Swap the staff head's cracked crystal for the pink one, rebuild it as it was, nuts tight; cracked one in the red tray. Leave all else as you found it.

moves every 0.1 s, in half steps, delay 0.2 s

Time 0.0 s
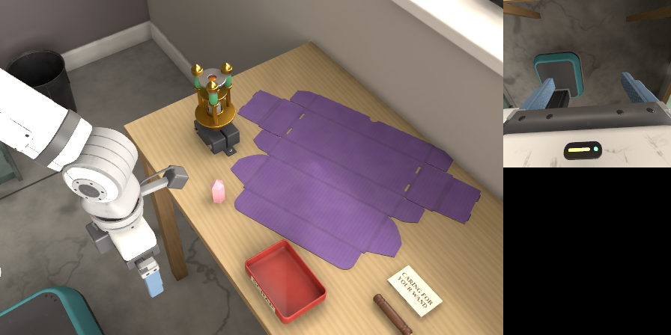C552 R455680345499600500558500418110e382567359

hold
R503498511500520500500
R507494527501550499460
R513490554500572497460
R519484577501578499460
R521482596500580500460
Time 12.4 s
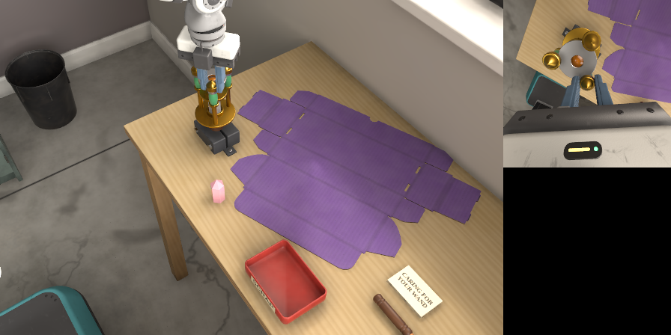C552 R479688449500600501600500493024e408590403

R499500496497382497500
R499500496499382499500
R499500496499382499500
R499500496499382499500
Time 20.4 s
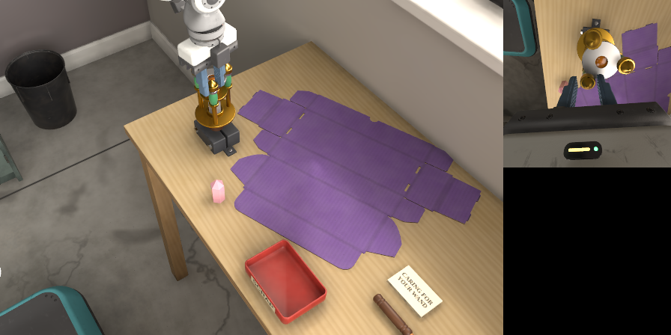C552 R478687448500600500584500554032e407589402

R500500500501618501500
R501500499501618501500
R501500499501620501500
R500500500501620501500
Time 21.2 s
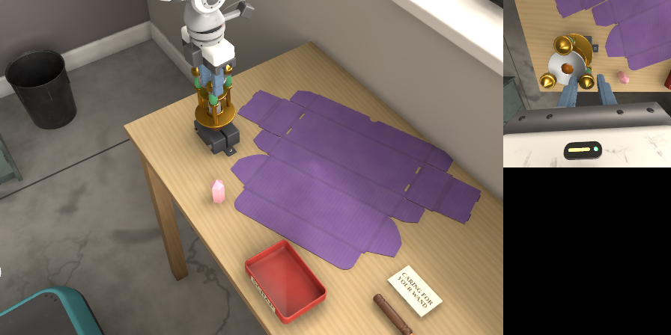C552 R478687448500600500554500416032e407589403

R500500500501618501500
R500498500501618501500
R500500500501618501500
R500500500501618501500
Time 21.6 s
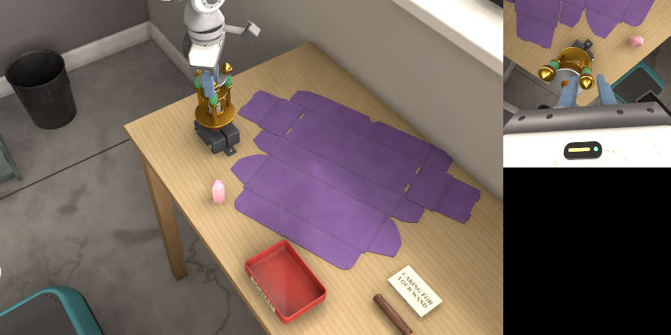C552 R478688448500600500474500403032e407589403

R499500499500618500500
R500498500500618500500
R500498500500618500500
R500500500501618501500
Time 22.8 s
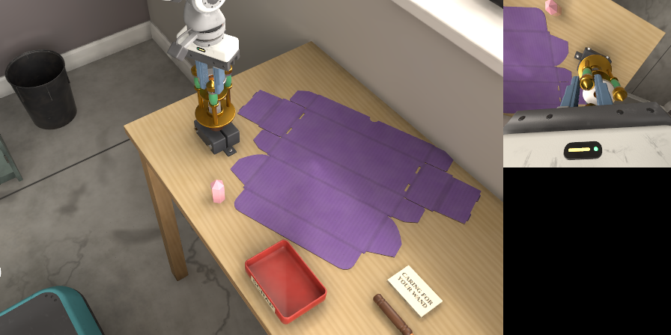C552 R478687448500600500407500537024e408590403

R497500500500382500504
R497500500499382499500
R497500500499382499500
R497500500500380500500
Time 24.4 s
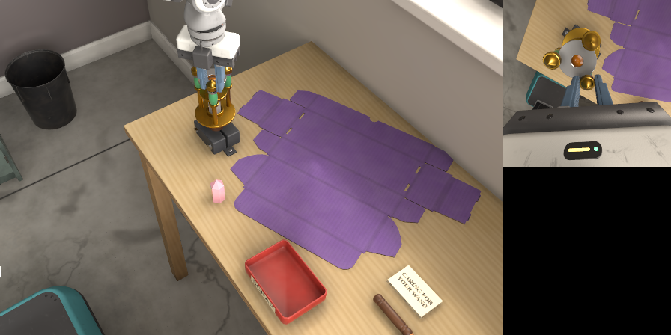C552 R479687449500600501598501482024e408589403

R499500496497382497500
R499500496499382499500
R499500496499380499500
R499500496499380499500
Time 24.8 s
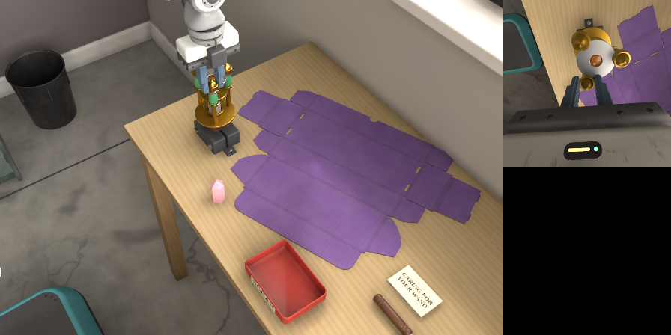C552 R478687448500600501573500569024e408589403

R500500497499382499500
R500500497499382499500
R500500497500390497500
R500500497500428497500
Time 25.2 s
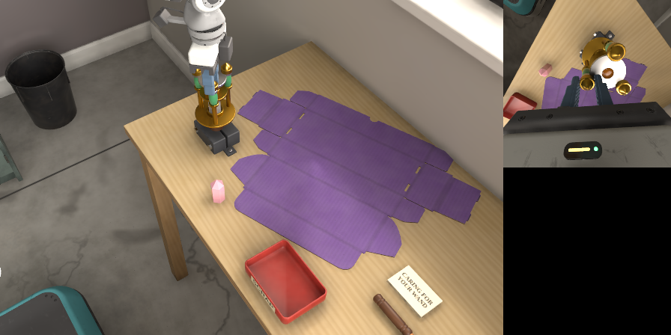C552 R478687448499600500508500600024e408590403

R500500497499470499500
hold
hold
R501500499500548500515
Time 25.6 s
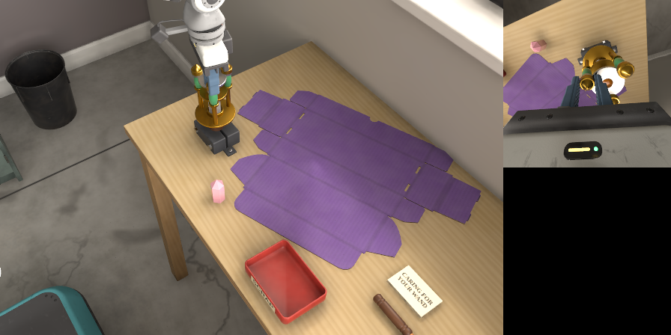C552 R478687448500600500466499594024e407589403

R501500499500594500508
R501500499500618500500
R500500497500618500500
R499498499500618500500
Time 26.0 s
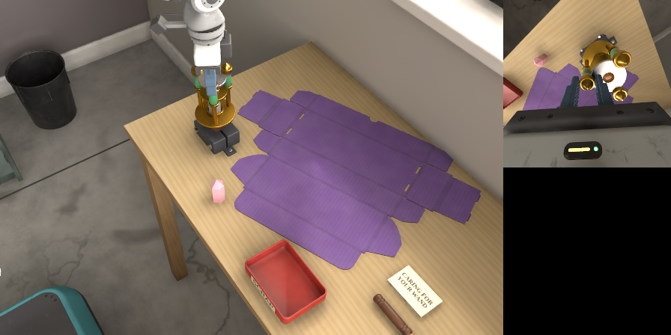C552 R478687448500600500506500600030e407589403

R499498501501618501500
R500500503501618501500
R500500500501618501500
R500500500500618500500
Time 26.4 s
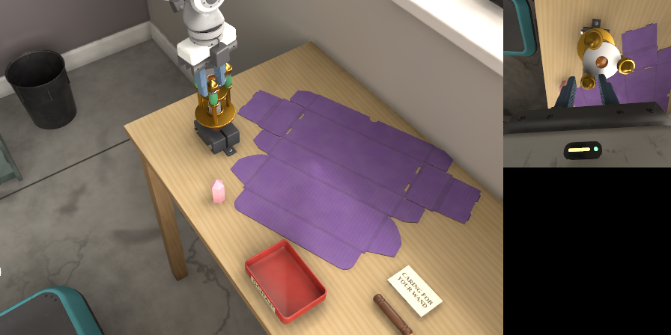C552 R478687448500600500584500554032e407589402

R499498499500620500500
R500500500501618501500
R500500500501618501500
R500500500501618501500
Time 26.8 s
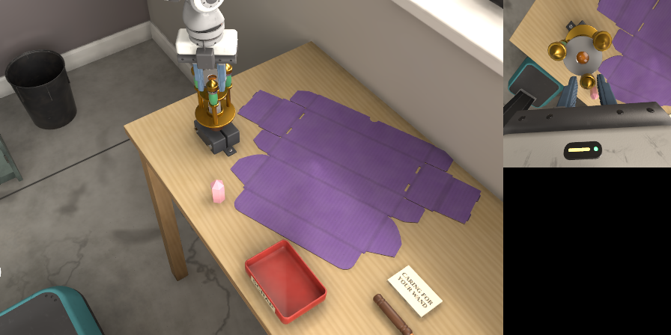C552 R478687448500600500597500474032e407589403

R500500500501618501500
R500498500501618501500
R500498500501618501500
R499500499500618500500
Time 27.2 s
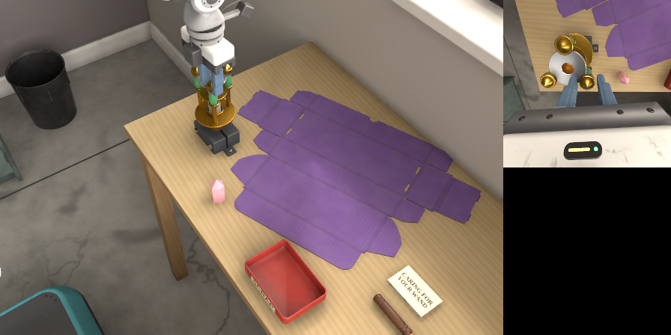C552 R478687448500600500555500416032e407589403

R499500499500618500500
R500500500501618501500
R500498500501618501500
R500500500501618501500
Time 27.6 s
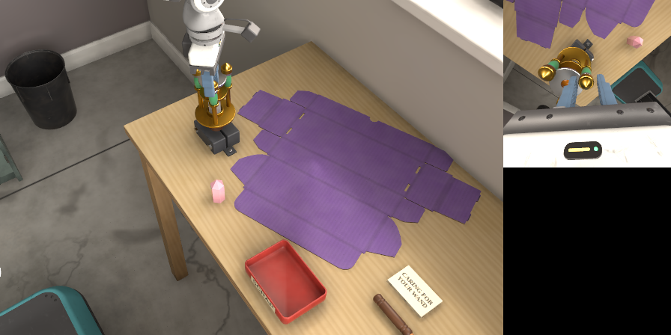C552 R478687448500600500475500403032e407589403

R500500500500618500500
R500500500500618500500
R500500500500604500485
R500500500500526500500
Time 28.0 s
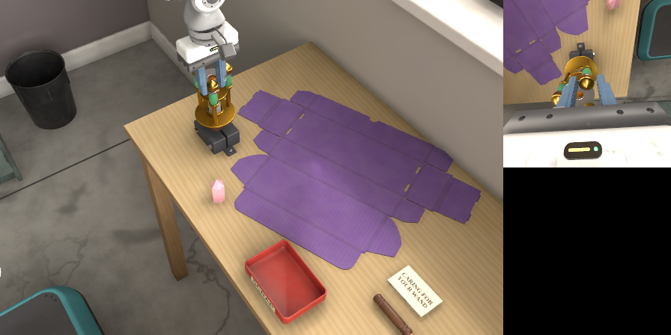C552 R478687448500600500412500453032e407589403

R499498499500440500500
R497498500500392500500
R497498500500382500500
R499498499500380500500
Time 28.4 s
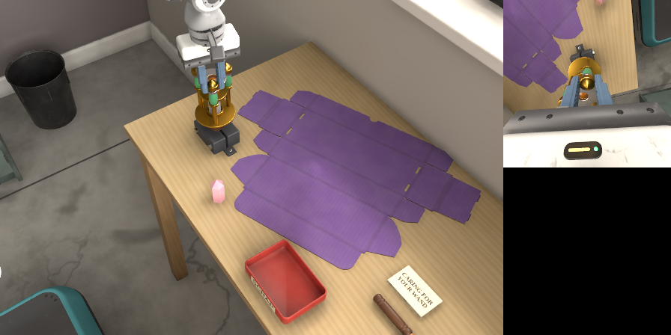C552 R479687448500600500410500455024e408590403

R499498499500380500504
R497498497499380499500
R497498497499380499500
R497498497499380499500
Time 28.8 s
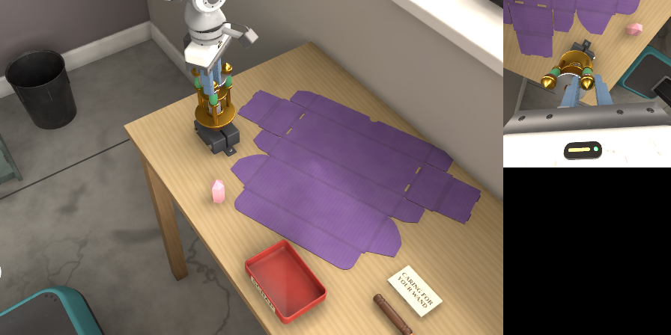C552 R479687448500600500472500404024e408590403

R497498497499380499500
R497498497499380499500
R497498497497380500500
R497498497497380500500
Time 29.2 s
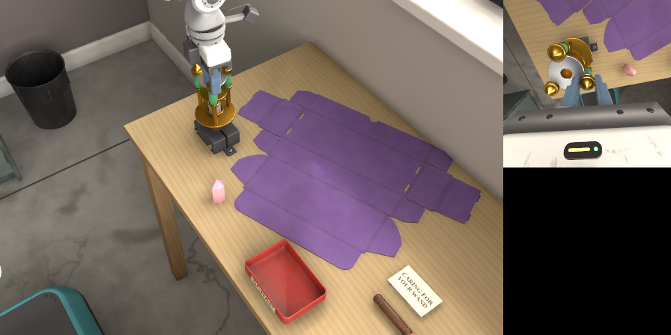C552 R479687448500600501561501421024e407589402

R497498497499380499500
R497498497499382499500
R497498497497382497500
R499498496497380497500
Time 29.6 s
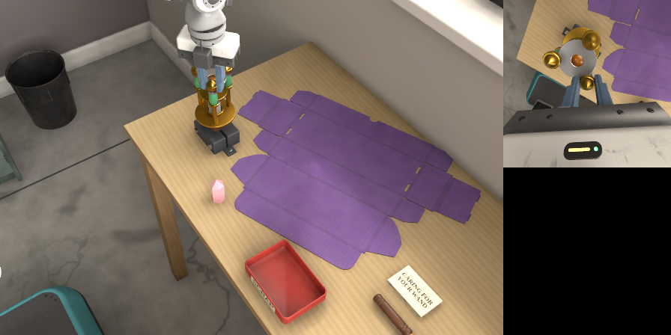C552 R479687448499600501598501482024e408590403

R499500496499380499500
R499498496499380499500
R499498496499380499500
R500496497499380499500
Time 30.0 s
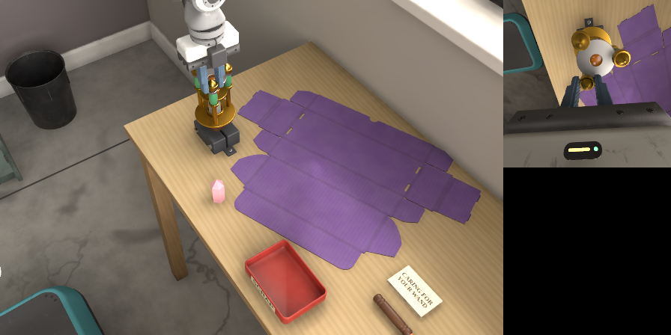C552 R478687448500600500580500560024e408590403

R500496497499380499500
R499494499499380499500
R499494499500390500500
R499494499500428500500
